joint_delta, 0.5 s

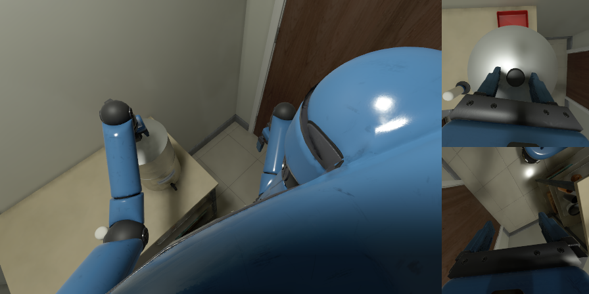R joints 50 0 109 1 -107 -34, 312 -485 205, 4 -1 -100, 26 96 0, 94. L joints -29 29 91 -7 -101 -161, 596 -37 340, 34 -5 -94, -13 -99 0, 61. Torso joints 839. Base. Head -37 60. Camera 83 -41 968, 40 -30 -87, -61 -80 0

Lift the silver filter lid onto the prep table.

L500501498499500503461 B500500500
